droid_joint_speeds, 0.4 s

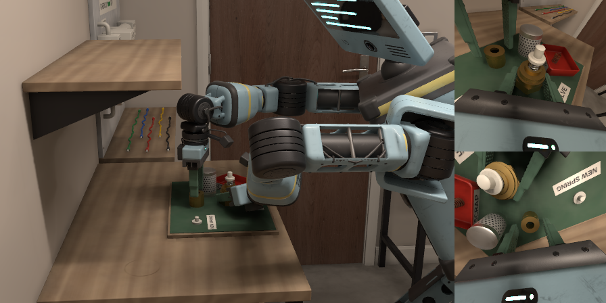R joints 122 -9 -90 44 -89 91 -129, 602 62 908, 0 1 -100, -5 100 1, 50. L joints -49 146 50 125 -14 -44 -66, 521 32 884, 68 -63 -38, -68 -73 0, 49. Torso joints 366. Base. Camera 248 1393 1423, 19 -94 -29, -98 -20 0

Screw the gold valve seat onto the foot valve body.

[-0.06, 0.00, -0.03, 0.01, -0.03, -0.05, 0.00, 0.54, 0.00, 0.00, 0.00, 0.00, 0.00, 0.00, 0.00, 0.64, 0.000, 0.000, 0.000, 0.000]
